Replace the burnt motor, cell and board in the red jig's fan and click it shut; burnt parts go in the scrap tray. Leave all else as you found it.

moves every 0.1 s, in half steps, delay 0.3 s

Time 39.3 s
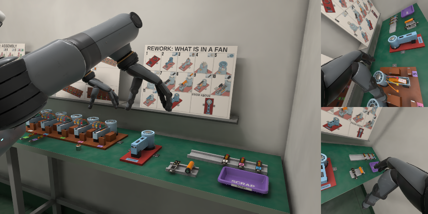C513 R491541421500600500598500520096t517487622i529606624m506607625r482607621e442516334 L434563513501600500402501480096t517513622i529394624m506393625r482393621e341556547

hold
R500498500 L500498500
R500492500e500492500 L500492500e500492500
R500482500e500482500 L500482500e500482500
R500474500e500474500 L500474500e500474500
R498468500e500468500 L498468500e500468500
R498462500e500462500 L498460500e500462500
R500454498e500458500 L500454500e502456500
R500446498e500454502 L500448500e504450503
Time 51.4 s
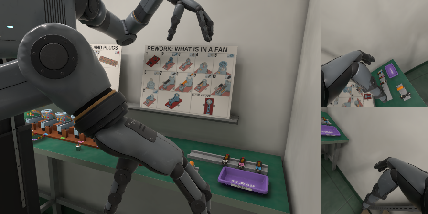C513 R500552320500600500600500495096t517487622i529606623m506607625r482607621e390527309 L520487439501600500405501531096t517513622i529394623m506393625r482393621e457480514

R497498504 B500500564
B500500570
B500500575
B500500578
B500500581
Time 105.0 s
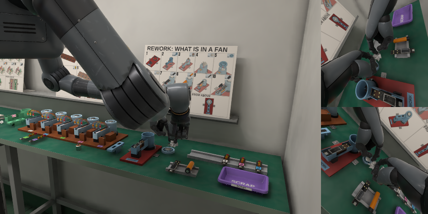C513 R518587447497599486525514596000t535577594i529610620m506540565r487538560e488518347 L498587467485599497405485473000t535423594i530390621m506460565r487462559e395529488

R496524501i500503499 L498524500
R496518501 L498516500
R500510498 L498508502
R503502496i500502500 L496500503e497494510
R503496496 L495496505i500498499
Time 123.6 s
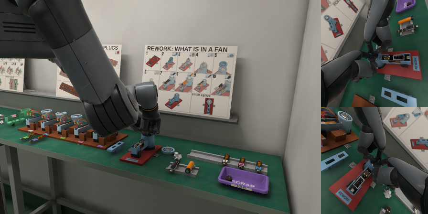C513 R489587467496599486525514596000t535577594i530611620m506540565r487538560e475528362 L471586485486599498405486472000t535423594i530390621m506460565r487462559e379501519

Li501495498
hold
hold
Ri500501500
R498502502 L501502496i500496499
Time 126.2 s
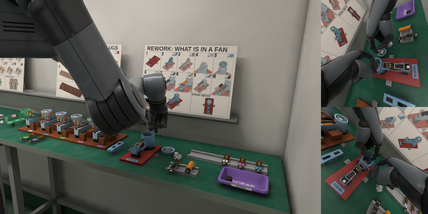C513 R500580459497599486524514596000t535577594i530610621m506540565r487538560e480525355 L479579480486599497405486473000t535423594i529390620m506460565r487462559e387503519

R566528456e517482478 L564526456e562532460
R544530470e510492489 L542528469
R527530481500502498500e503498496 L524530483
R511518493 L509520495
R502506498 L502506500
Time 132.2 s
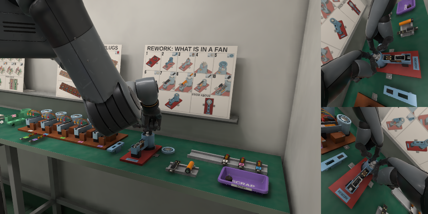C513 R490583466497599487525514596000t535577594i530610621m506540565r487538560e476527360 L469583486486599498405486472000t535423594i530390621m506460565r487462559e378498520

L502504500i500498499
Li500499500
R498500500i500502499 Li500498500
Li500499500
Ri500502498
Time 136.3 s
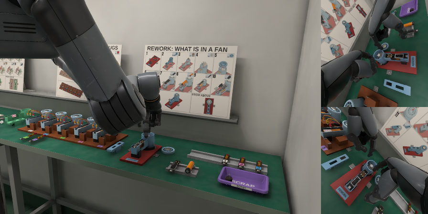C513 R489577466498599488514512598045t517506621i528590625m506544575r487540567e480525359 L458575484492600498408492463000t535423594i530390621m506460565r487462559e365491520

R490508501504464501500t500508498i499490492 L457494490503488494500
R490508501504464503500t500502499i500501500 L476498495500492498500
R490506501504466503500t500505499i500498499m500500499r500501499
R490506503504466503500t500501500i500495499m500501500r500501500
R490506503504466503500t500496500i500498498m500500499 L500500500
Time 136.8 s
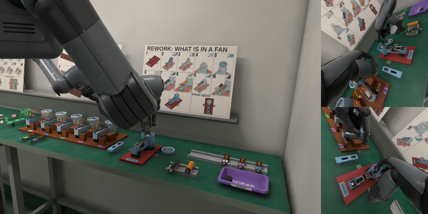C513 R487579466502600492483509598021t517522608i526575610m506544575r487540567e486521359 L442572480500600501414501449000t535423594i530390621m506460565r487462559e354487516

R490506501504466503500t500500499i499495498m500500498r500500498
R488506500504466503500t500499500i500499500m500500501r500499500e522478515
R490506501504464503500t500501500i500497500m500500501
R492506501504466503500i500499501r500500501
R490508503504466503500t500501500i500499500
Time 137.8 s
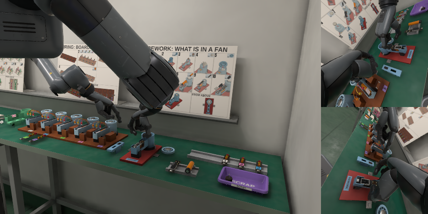C513 R481583467501600501427500568016t518524607i526568608m506544574r487541565e495513368 L442572480500600501414500448000t535423594i530390621m506460565r487462559e354487516

R498528500
R498520500
R500510500
hold
R500500500
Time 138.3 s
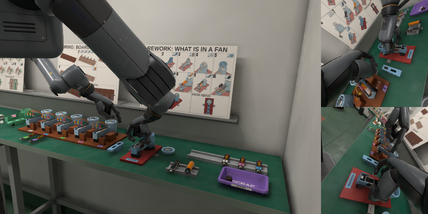C513 R480591467499600501421499562017t517523607i526570609m506544575r487540567e493515371 L442572480500600501414500448000t535423594i530390621m506460565r487462559e354487516

Rt500503500i500498500
Rt500508500i499492500
Rt500511500i499489500
Rt500507500i499492500
Rt500498499i500501499m500500499r500500499
Rt500499498i500501498m500500497r500500497
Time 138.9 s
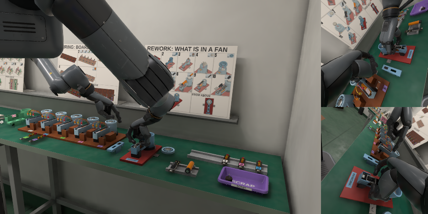C513 R480592467500600501421499562008t517529608i525563609m506544575r487540567e492515371 L442572480500600501414500448000t535423594i530390621m506460565r487462559e354487516

L500500500
Rt501503499i500497499m500500497r500500497
Rt501504500i500496500m500500497r500500497
Rt501504499i500496499m500500497r500500497
Rt501505499i500495499m500500497r500500497
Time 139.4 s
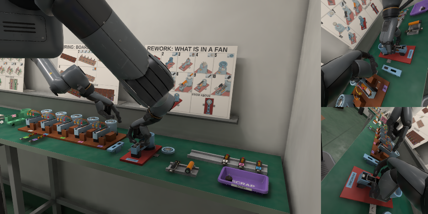C513 R480592467500600501421499562007t517529606i525562607m506544572r487540564e492515371 L442572480500600501414500448000t535423594i530390621m506460565r487462559e354487516

R500500500t501506498m500500497r500500497
R500492500m500500497
R500482500t501507498i500494498m500500497r500501498
R502466498500502500500m500500497r500501498
R507458495498506500500t501504499i500496498
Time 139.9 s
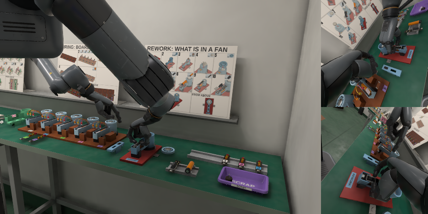C513 R480591467500600501421499562007t517530607i525561609m506544567r487541559e493515371 L442572480500600501414500448000t535423594i530390621m506460565r487462559e354487516

R524470487498516500500t501502499i500497498r500501500
R539488479498526502500m500500501
R548500472497532504500t500503499m500500502r500500502
R552504471496534501500t500503499
R552504471496536501500m500500502
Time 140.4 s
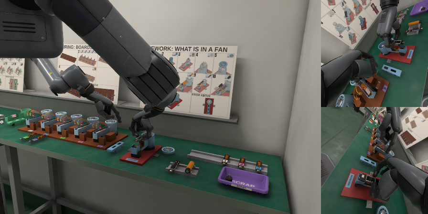C513 R486584464499600500431500572006t517530608i525561609m506544565r487542558e495513365 L442572480500600501414500448000t535423594i530390621m506460565r487462559e354487516

R552504471497536504500r500500501
R553504469497536504500
R552504471498536502500
R552504471498536502500
R553504469497536504500
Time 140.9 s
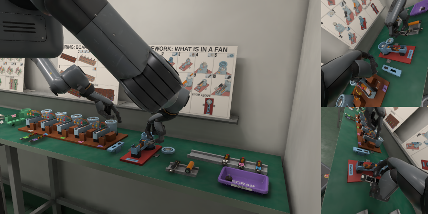C513 R499585456496600497456501590006t517530608i525561609m506544567r487542560e495514354 L442572480500600501414500448000t535423594i530390621m506460565r487462559e354487516

R552504471499536504500
R553506469497536504500
R550504470497536504500m500500499r500500499
R552504471500536502500t501504499
R555504469500536502500
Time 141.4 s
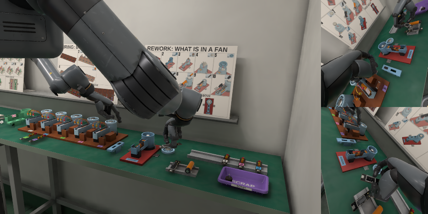C513 R513586448491600497489502599006t517530608i525561609m506544567r487542560e493514346 L442572480500600501414500448000t535423594i530390621m506460565r487462559e354487516

R553504469499534504500i500496498
R552504471499536504500
R552504471499536504500
R553504469499536504500
R553504469500536502500
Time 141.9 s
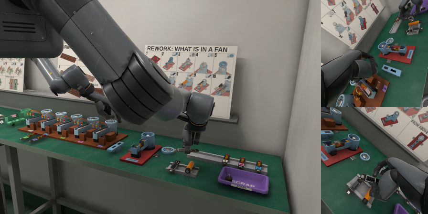C513 R527587440487599500522503597006t517530608i525561609m506544566r487542559e490515341 L442572480500600501414500448000t535423594i530390621m506460565r487462559e354487516

R551504468502536502500
R550504470501536504500
R552504471501536504500m500500501
R552504471502536502500r500500501
R551506468502536502500
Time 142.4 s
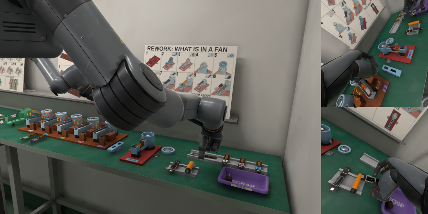C513 R542588432484599505554504584006t517530608i525561609m506544566r487542559e487517339 L442572480500600501414500448000t535423594i530390621m506460565r487462559e354487516

R551504468502534502500
R551504468502534502500
R550504470502536502500
R550504470502536502500
R550506470502536502500
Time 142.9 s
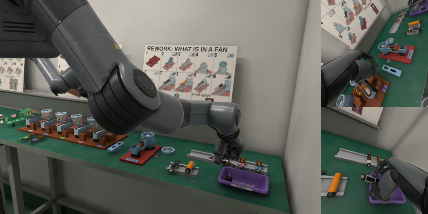C513 R556590424484598512578505562006t517530608i525561609m506544567r487542560e485519340 L442572480500600501414500448000t535423594i530390621m506460565r487462559e354487516

R544516474502532502500
R535528479502526500500
R520538489
R506540497500504498500
R500534500
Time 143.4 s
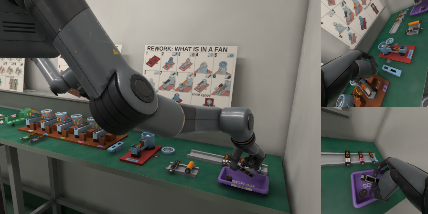C513 R568594416486597519593507536006t517530608i525561609m506544567r487542560e484521346 L442572480500600501414500448000t535423594i530390621m506460565r487462559e354487516

R500522500t500503499i500497499
R500510500500500500500t500501500i500499500
Rt500499500i500501500
R500500500t500498500i500502500
Rt500497500i500503500
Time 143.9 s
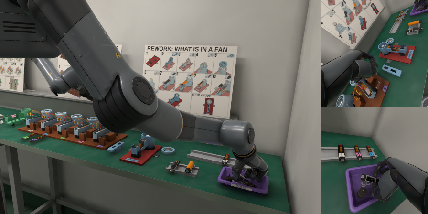C513 R569601416486597519594506534006t517530608i525561609m506544567r487542560e484522350 L442572480500600501414500448000t535423594i530390621m506460565r487462559e354487516

Rt500494500i500506500m500500502r500499502
Ri500506500m500500505r500499504
Rm500500506r500499505
Rt500498500r500499504
Ri500501500m500500503
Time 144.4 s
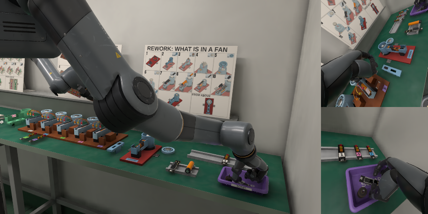C513 R569601416487597519594506534014t517525608i526567609m506544569r487541562e484522350 L442572480500600501414500448000t535423594i530390621m506460565r487462559e354487516

Rr500500502
R500492500t500499500
R500484500
R500474500
R500470498
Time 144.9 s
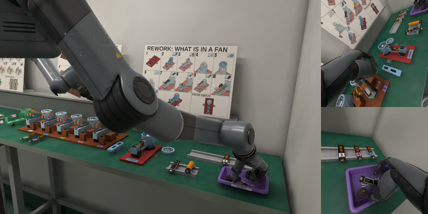C513 R569601416486597519594506534017t517523608i526569609m506544575r487540567e484522350 L442572480500600501414500448000t535423594i530390621m506460565r487462559e354487516

R500480498
hold
hold
hold
R491498505500494500500t500501500e503496492
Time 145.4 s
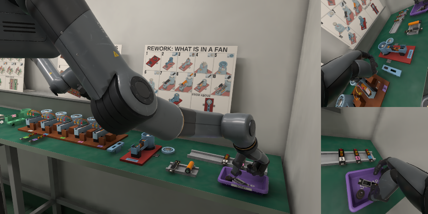C513 R569596416487597519594506534017t517523608i526569609m506544575r487540567e484521347 L442572480500600501414500448000t535423594i530390621m506460565r487462559e354487516

R482498512498488498500e504496488
R474496515496484497500
R467496520496478497500
R460494525496472497500
R454492530497466496500
R449492532497464496500
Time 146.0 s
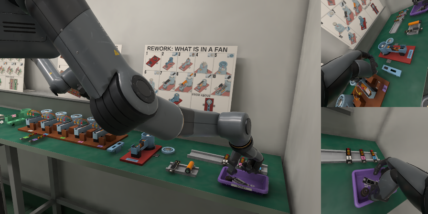C513 R564595419486598516589505545017t517524608i526569609m506544575r487540567e484521344 L442572480500600501414500448000t535423594i530390621m506460565r487462559e354487516

R447492531497464496500
R447492531497464496500
R447492533497464494500
R447492533497464494500
R447492531497464496500
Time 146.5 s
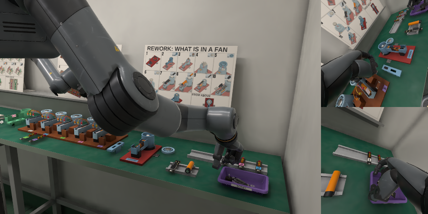C513 R550593427487599508570503571016t517524608i526569609m506544575r487540567e485519341 L442572480500600501414500448000t535423594i530390621m506460565r487462559e354487516

R447494531497464496500
R447494531499464494500
R447492531499464494500
R447492531499464494500
R447492531501464494500
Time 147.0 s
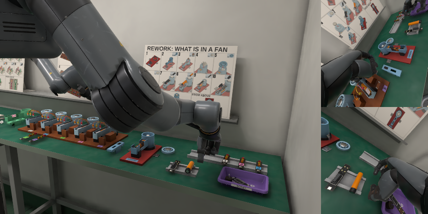C513 R536591436492600502542502591016t517524608i526569609m506544575r487540567e487517340 L442572480500600501414500448000t535423594i530390621m506460565r487462559e354487516

R447492531501462494500
R447492531501462494500
R448494529501464494500
R448492529503466494500
R445492531503464494500
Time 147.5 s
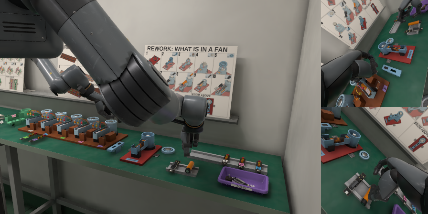C513 R522589444499600500509500600016t517524608i526569609m506544575r487540567e490515342 L442572480500600501414500448000t535423594i530390621m506460565r487462559e354487516

R447492531503464494500
R447492531503464494500
R447492531503464494500
R446492529503464494500
R446492529505464495500
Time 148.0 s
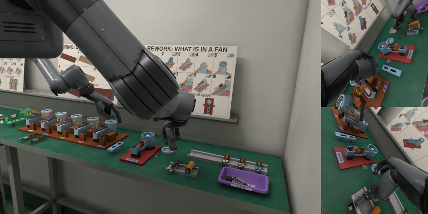C513 R508587453505600503475498597016t517524608i526569609m506544575r487540567e494513346 L442572480500600501414500448000t535423594i530390621m506460565r487462559e354487516

R448492529505464495500
R447494531505462495500
R448494529504462497500
R448492529506464497500
R452496528506466497500
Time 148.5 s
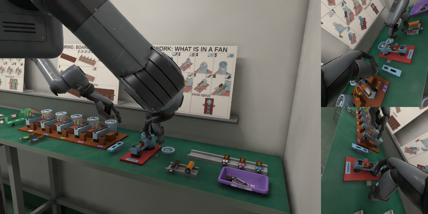C513 R493584461509599509444497583016t517524608i526569609m506544575r487540567e496512354 L442572480500600501414500448000t535423594i530390621m506460565r487462559e354487516

R458512525504472499500
R469532518504478499500
R483542510e493506525
R494542501500496500500
R500532500
